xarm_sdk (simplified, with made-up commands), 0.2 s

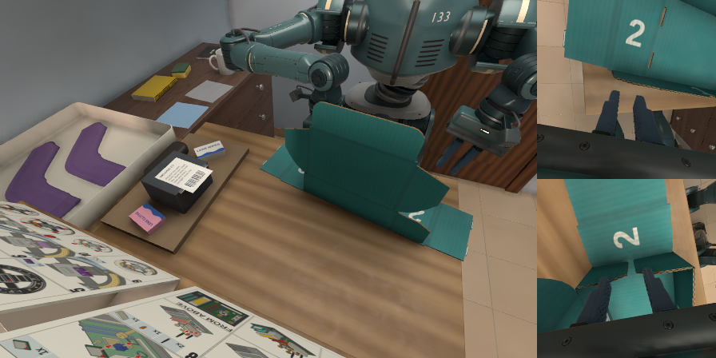R 433 -123 77, 4 -1 -100, -99 17 -4, 43. L 382 163 93, 11 -22 -97, -17 -96 20, 20. Base. Camera 934 -8 526, -61 -32 -73, -41 91 -5
right.set_servo_cartesian([432.9, -123.1, 77.2, -177.8, 0.1, -99.7])
right.set_gripper_position(333)
left.set_servo_cartesian([382.2, 163.2, 93.4, 168.4, -8.2, -8.4])
left.set_gripper_position(154)
base.move(0.0, 0.0, 0.0)

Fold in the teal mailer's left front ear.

right.set_servo_cartesian([435.2, -124.8, 61.3, -178.9, -0.2, -99.8])
right.set_gripper_position(346)
left.set_servo_cartesian([385.3, 157.5, 57.5, 168.0, -8.0, -8.4])
left.set_gripper_position(4)
base.move(-0.1, 0.1, 0.0)
